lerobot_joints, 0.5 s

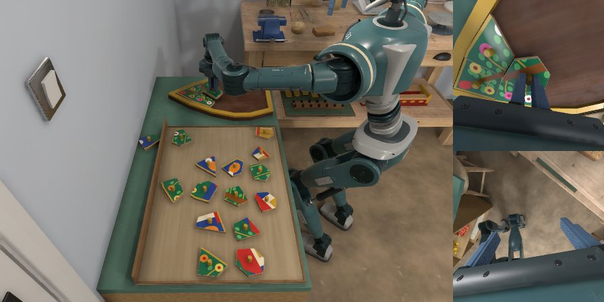R joints -12 122 31 114 -55 91 -144, 356 -323 290, 0 0 -100, 0 -100 0, 110. L joints 83 41 -86 76 -96 88 -41, 553 266 65, 1 1 -100, -97 -24 -1, 11. Torso joints 302. Base. Camera -256 1040 801, 49 -51 -71, -73 -69 0
{"right_j1.pos": -12.4, "right_j2.pos": 122.0, "right_j3.pos": 30.8, "right_j4.pos": 113.7, "right_j5.pos": -55.2, "right_j6.pos": 90.7, "right_j7.pos": -143.9, "right_grip.pos": 100, "left_j1.pos": 82.5, "left_j2.pos": 41.3, "left_j3.pos": -86.1, "left_j4.pos": 76.1, "left_j5.pos": -95.6, "left_j6.pos": 87.5, "left_j7.pos": -41.4, "left_grip.pos": 10, "t1.pos": 302.5, "forward.pos": 0.0, "left.pos": 0.0, "turn_left.pos": 0.0}

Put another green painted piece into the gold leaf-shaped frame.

{"right_j1.pos": -12.4, "right_j2.pos": 122.0, "right_j3.pos": 30.8, "right_j4.pos": 113.7, "right_j5.pos": -55.2, "right_j6.pos": 90.7, "right_j7.pos": -143.9, "right_grip.pos": 100, "left_j1.pos": 81.9, "left_j2.pos": 41.2, "left_j3.pos": -86.3, "left_j4.pos": 75.6, "left_j5.pos": -95.9, "left_j6.pos": 86.8, "left_j7.pos": -41.7, "left_grip.pos": 0, "t1.pos": 302.5, "forward.pos": -0.1, "left.pos": 0.0, "turn_left.pos": 0.0}
